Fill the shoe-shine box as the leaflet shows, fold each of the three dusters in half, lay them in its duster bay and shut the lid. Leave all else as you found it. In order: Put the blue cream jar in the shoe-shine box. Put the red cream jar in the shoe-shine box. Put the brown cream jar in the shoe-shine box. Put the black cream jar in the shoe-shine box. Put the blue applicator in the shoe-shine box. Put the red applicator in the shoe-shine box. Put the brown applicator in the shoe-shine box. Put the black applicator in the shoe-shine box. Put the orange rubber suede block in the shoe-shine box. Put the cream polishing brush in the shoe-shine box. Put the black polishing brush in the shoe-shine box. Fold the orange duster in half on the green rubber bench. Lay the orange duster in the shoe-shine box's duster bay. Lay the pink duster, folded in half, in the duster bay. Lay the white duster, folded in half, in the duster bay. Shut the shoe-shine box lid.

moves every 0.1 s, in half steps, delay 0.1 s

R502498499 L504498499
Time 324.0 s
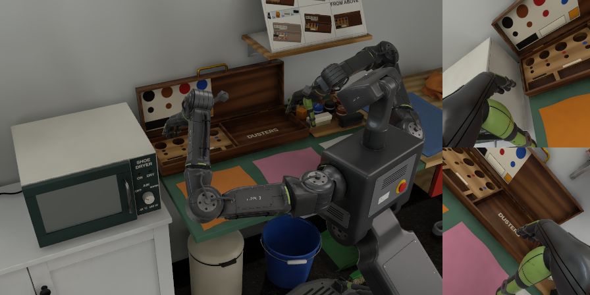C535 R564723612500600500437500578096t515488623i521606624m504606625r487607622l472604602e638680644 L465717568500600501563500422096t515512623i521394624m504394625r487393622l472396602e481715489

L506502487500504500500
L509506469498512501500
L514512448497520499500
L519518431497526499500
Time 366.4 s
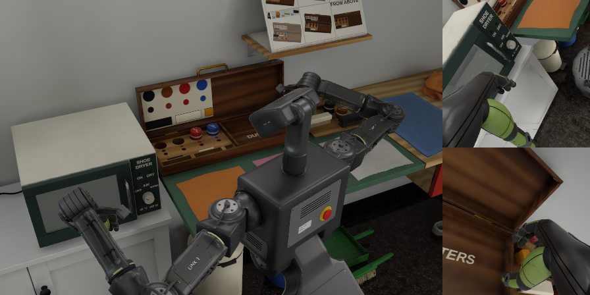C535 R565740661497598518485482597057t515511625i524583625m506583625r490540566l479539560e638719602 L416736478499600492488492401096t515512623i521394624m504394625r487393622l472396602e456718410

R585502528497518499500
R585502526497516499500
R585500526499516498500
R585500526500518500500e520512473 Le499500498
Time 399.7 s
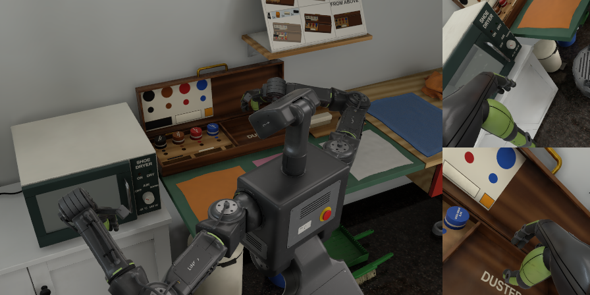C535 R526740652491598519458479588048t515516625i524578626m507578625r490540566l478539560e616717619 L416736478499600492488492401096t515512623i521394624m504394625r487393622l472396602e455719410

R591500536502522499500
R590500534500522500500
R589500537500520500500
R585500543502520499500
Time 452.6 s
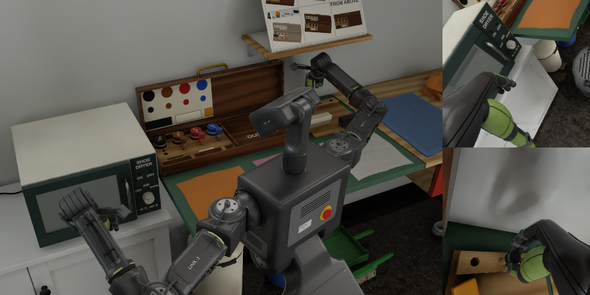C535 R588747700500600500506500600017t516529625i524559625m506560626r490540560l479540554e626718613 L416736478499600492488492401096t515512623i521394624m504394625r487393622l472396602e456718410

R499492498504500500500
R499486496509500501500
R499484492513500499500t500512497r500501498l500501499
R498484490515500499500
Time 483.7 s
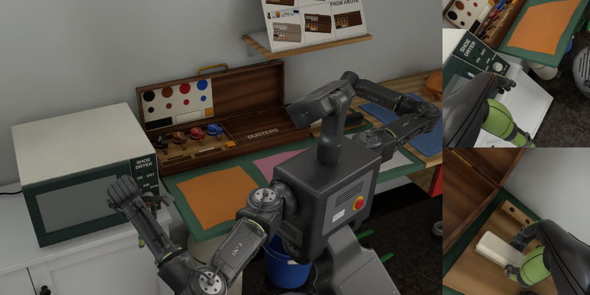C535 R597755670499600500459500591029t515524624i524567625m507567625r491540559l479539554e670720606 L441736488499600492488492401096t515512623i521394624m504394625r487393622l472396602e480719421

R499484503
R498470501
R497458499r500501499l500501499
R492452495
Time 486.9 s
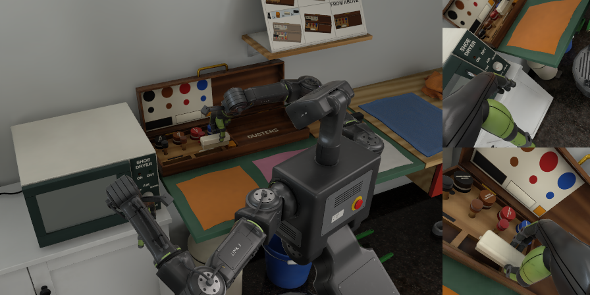C535 R490743615501600499459501591029t517524624i524568625m506567625r490543556l478542551e569704626 L440737488499600492488492401096t515512623i521394624m504394625r487393622l472396602e481719421

R489524498
R496524501
R500518500
R500508500
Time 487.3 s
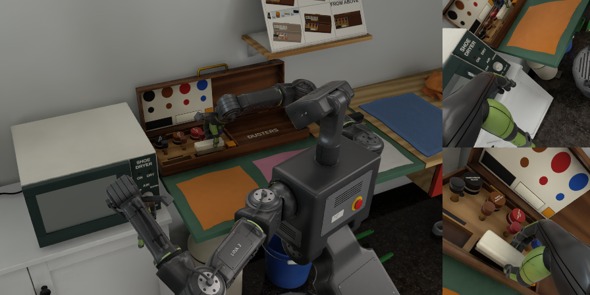C535 R486748613500600499459501591029t517524624i524568625m506567625r490543556l478542551e565707624 L441736489499600492488492401096t515512623i521394624m504394625r487393622l472396602e480719421

hold
Rt501523493
hold
hold
R503498501502500499500
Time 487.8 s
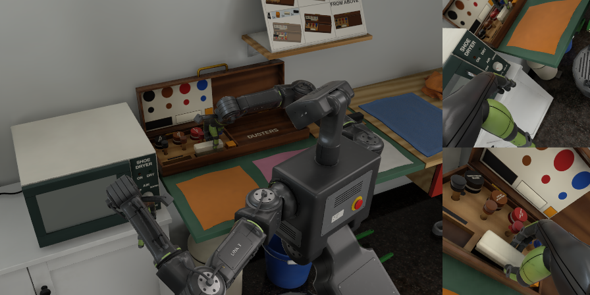C535 R486749613500600499459501591029t516524624i524568625m506567625r490543556l478542551e565707625 L441736489499600492488492401096t515512623i521394624m504394625r487393622l472396602e480719421

hold
R503500501500496500500
R505500502500494500500
R505500502500494500500
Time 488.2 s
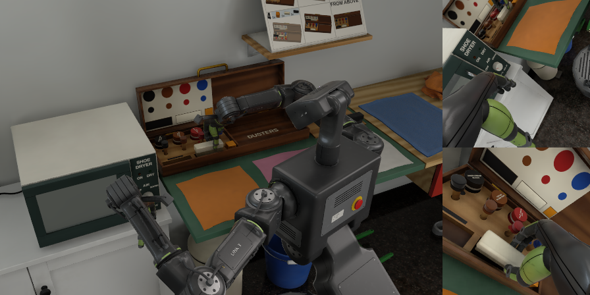C535 R486749613500600500458500591029t516524624i524568625m506567625r490543556l478542551e565707625 L440736489499600492488492401096t515512623i521394624m504394625r487393622l472396602e480719421

R504500500500494500500t500523493
R503502501
R503504501
R503504501
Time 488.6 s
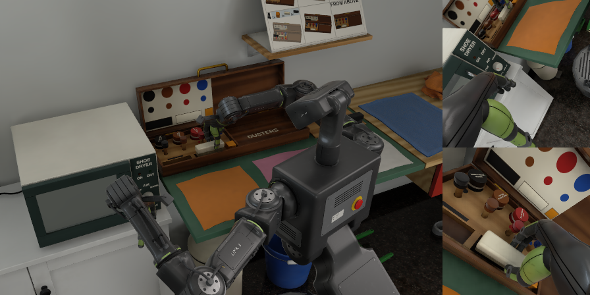C535 R486750614501600500455500589029t515524624i524567625m506567626r490543556l478542551e567708625 L441736489499600492488492401096t515512623i521394624m504394625r487393622l472396602e480719421

R503504501
R503504501
R502504499
R500504500
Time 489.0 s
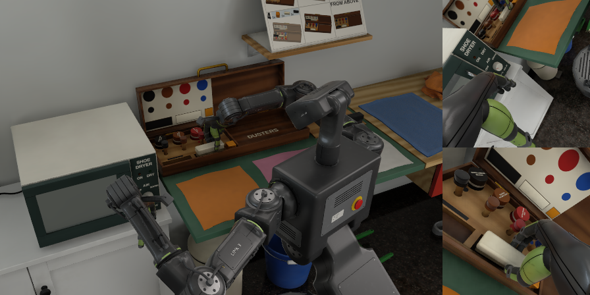C535 R486751614501600500455500589029t515524624i524567625m506567626r490543556l478542551e567708626 L441736489499600492488492401096t515512623i521394624m504394625r487393622l472396602e480719421

R501504502
hold
hold
hold
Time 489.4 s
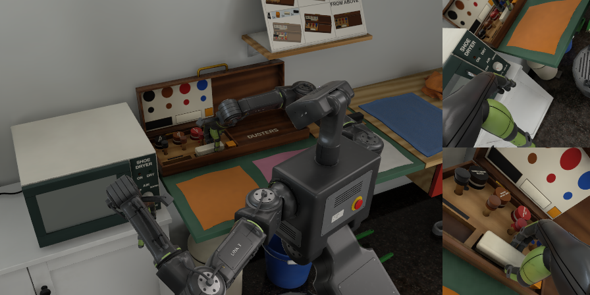C535 R486752614501600500455500589029t515524624i524567625m506567626r490543556l478542551e567709626 L441736489499600492488492401096t515512623i521394624m504394625r487393622l472396602e480719421

R502498499
hold
R506496498
hold
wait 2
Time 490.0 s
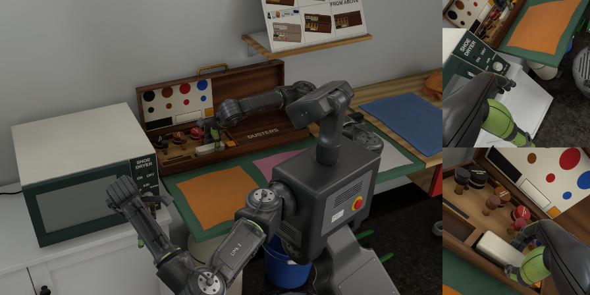C535 R487752614501600500455500589029t515524624i524568625m506567626r490543556l478542551e567709626 L441736489499600492488492401096t515512623i521394624m504394625r487393622l472396602e480719421

Rt500512498i500494499m500494498
Rt500501500i500499500m500499500
Rt500498500i500502500m500502500
R502498499t500496500i499504500m500504500
Rt500494500i500506500m500507500r500499502l500499501
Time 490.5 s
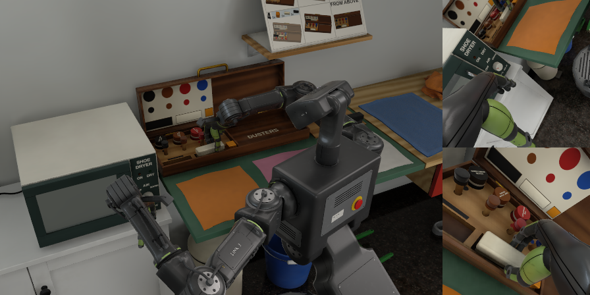C535 R487752614501600500455500589033t515523624i524570626m506570626r490543556l478542551e567708626 L440736489499600492488492401096t515512623i521394624m504394625r487393622l472396602e480719421

Rt500493500i500505500m500507499r500500504l501498505
Rt500493500i500503500m500503499r500499503l500499503
Rt500493500r500498506l501499505
Rt500493501l501499504
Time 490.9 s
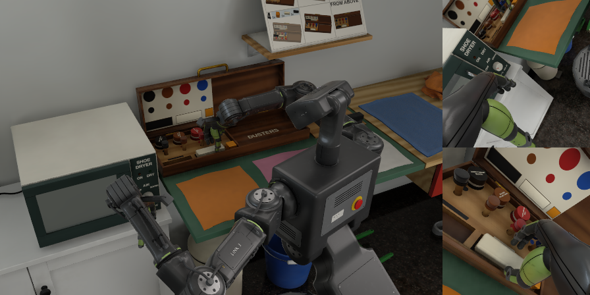C535 R486752614501600500455500589041t515520624i524575626m506576625r490542560l478540554e567708626 L440736489499600492488492401096t515512623i521394624m504394625r487393622l472396602e480719421

R502498499r499500503
R503496501r500500502l500499502
Rt500500501r500500502l500500502
Rt500504500
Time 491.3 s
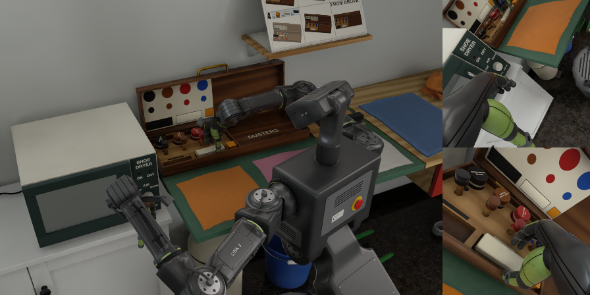C535 R487751613501600500455500589047t515514625i524575626m506575625r490541564l479539559e567708626 L441736489499600492488492401096t515512623i521394624m504394625r487393622l472396602e481719421

hold
Rt500504499
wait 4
R501498502
hold
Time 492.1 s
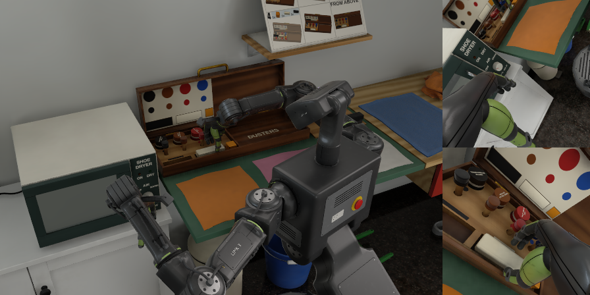C535 R487751613501600500455500589042t515519624i524575626m506575625r490541566l479539560e567708626 L441736489499600492488492401096t515512623i521394624m504394625r487393622l472396602e480719421

R503498501
hold
hold
R504488499t500496500i500504500m500504500
R508478499500502500500
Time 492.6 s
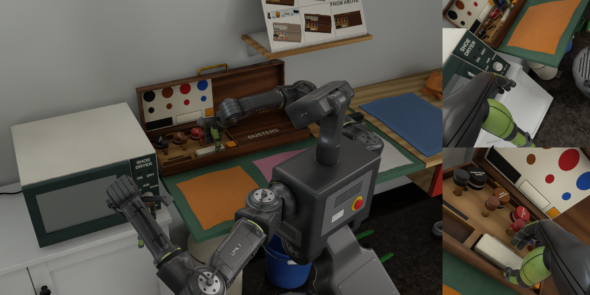C535 R487751614501600500455500589042t515519624i524575626m506575625r490541566l479539560e567708626 L441736489499600492488492401096t515512623i521394624m504394625r487393622l472396602e480719421

R520470503501506502500i500503500m500503500
R538472509499506503500
R560480518498504501500
R578488526499504498500
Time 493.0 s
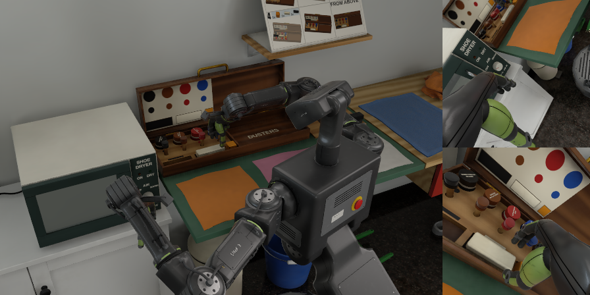C535 R492746615499600500458500591049t515515624i524579626m506579625r490541566l479539560e570706627 L440737488499600492488492401096t515512623i521394624m504394625r487393622l472396602e480719421

R589492531
R589492531500502500500
R587494531500502500500
R587496533
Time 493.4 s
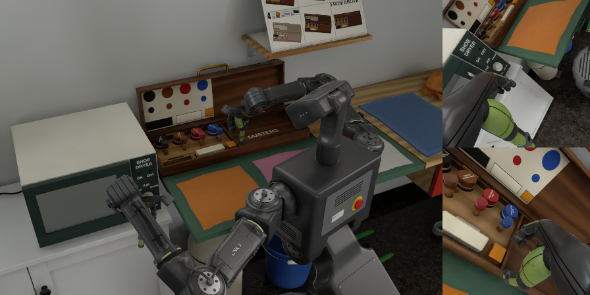C535 R511744621499600500460499591049t515515624i524579626m506579625r490541566l479539560e586705633 L441736489499600492488492401096t515512623i521394624m504394625r487393622l472396602e480719421

R586498536499502498500
R586500536
R584500536
R585500538
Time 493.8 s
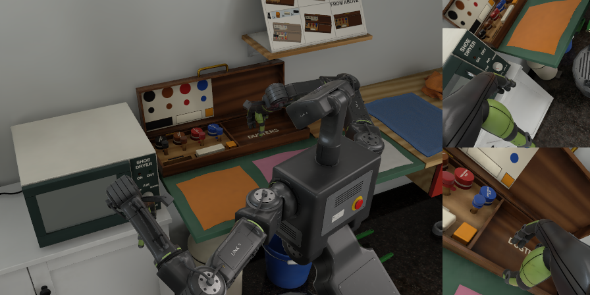C535 R531744629500600501461499592049t515515624i524579626m506579625r490541566l479539560e611708636 L441736489499600492488492401096t515512623i521394624m504394625r487393622l472396602e481719421

R585502538
R586502536
R584500536
R585500538
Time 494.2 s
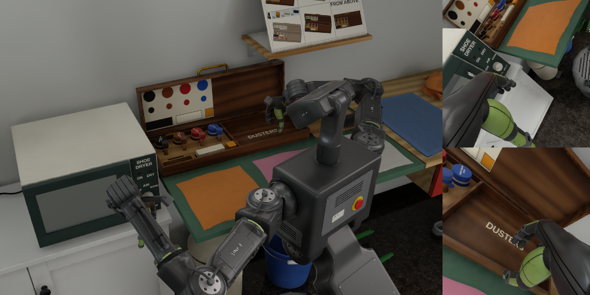C535 R547744636500600500461500592049t515515624i524579626m506579625r490541566l479539560e627711634 L441736488499600492488492401096t515512623i521394624m504394625r487393622l472396602e481719421

R585502538498498501500
R585502538
R585502538500500500500
R585502538
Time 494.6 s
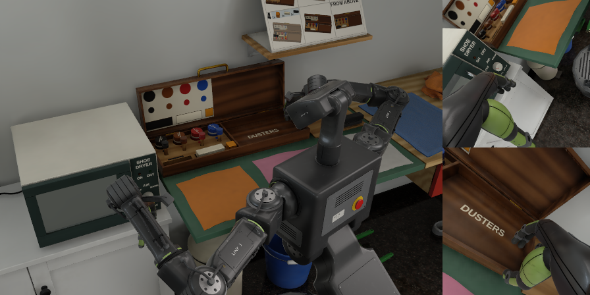C535 R568745644500600500460500592049t515515624i524579626m506579625r490541566l479539560e652716623 L441736488499600492488492401096t515512623i521394624m504394625r487393622l472396602e481719421

R585502538
R585500538
R585502538
R585502538
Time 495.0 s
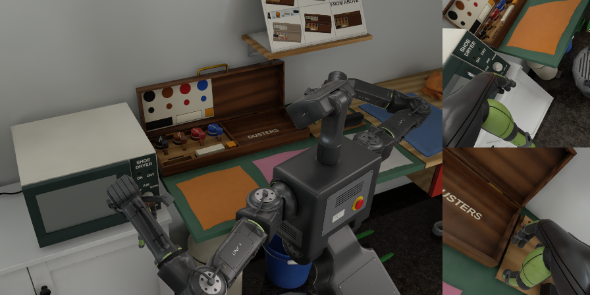C535 R586745652500600500460500592049t515515624i524579626m506579625r490541566l479539560e667719610 L441736488499600492488492401096t515512623i521394624m504394625r487393622l472396602e481719421

R584502536
R584502536
R583502539e530512450
R583502539e524516457
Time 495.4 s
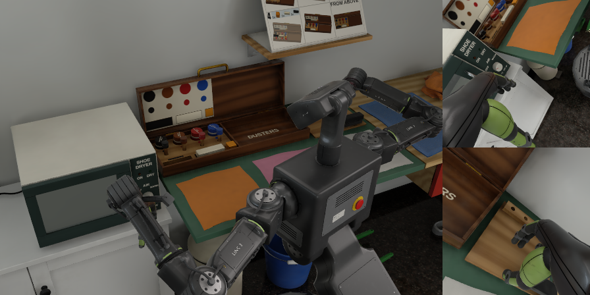C535 R602746658500600500460500592049t515515624i524579626m506579625r490541566l479539560e674721601 L441736488499600492488492401096t515512623i521394624m504394625r487393622l472396602e481719421

R583502539
R581502538
R572506532
R561510526
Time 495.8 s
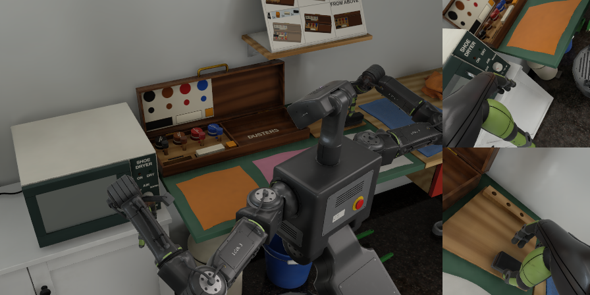C535 R620746666499600500460500592049t515515624i524579626m506579625r490541566l479539560e678723593 L441736489499600492488492401096t515512623i521394624m504394625r487393622l472396602e480719421

R538518516
R516524509
R507528506
R504528505e505508490
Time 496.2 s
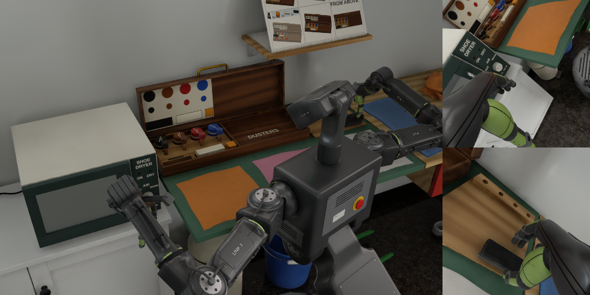C535 R627750669499600500460500592049t515515624i524579626m506579625r490541566l479539560e680723589 L441736488499600492488492401096t515512623i521394624m504394625r487393622l472396602e480719421

R503522503
R501514502
R501506502
R498502501
